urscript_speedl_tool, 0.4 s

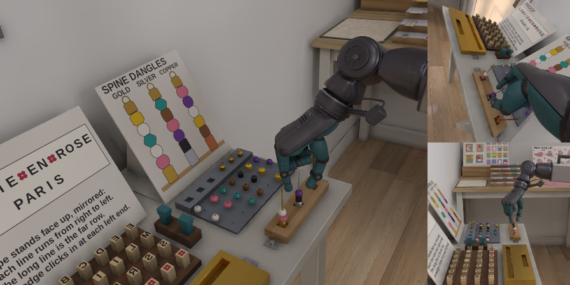R 107 437 563, 2 100 -6, -100 2 -6, 5, tips 15 31 122, 15 69 123, 7 33 76, -8 29 69, -17 31 61. Base. Camera 1300, -5 51 86, 99 11 0

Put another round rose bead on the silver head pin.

speedl(in_tool([0.008, -0.002, -0.115, 0.00, 0.00, 0.00]), a=5)
rq_move(221)
set_thumb([0.000, -0.002, 0.000])
set_index([0.000, 0.000, 0.000])
set_middle([-0.001, 0.003, 0.017])
set_ring([0.001, 0.003, 0.009])
set_little([0.000, 0.002, 0.013])
set_base([0.000, 0.000, 0.000])
